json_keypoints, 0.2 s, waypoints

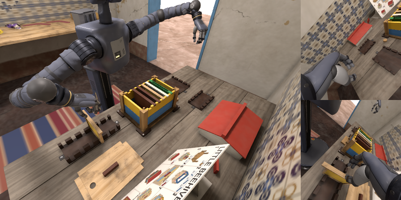R 257 -423 171, 0 1 -100, 32 95 1, 28, tips 15 25 124, 23 68 125, 6 68 126, -10 40 66, -22 39 59. L 520 379 298, 0 0 -100, -82 57 -1, 21, tips 15 -29 124, 23 -65 125, 7 -65 125, -10 -40 66, -21 -39 59. Base. Camera 667 -678 635, -31 67 -67, 89 45 4
{"right": {"points": [257.1, -424.5, 291.1, 249.8, -446.0, 170.8, 265.1, -400.8, 171.3], "thumb": [14.5, 25.4, 124.2], "index": [23.4, 68.0, 125.4], "middle": [6.3, 68.3, 125.6], "ring": [-9.8, 39.9, 65.7], "little": [-21.6, 39.2, 59.4]}, "left": {"points": [519.7, 379.6, 418.4, 503.4, 391.3, 298.3, 537.2, 367.5, 298.5], "thumb": [14.9, -28.7, 124.1], "index": [23.3, -65.1, 125.0], "middle": [6.8, -65.0, 124.9], "ring": [-9.6, -40.3, 66.0], "little": [-21.0, -39.3, 59.4]}, "base": [0.0, 0.0, 0.000]}

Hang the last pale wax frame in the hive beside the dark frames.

{"right": {"points": [254.2, -430.8, 275.0, 246.4, -453.6, 155.0, 261.6, -408.1, 154.9], "thumb": [14.6, 25.2, 124.2], "ring": [-9.7, 40.7, 65.0], "little": [-21.3, 39.1, 58.9]}, "left": {"points": [520.1, 380.0, 417.7, 503.7, 391.7, 297.6, 537.5, 368.0, 297.8], "thumb": [15.0, -28.9, 124.1], "middle": [6.7, -64.7, 124.8], "ring": [-9.6, -40.3, 66.1], "little": [-20.8, -39.3, 59.5]}}
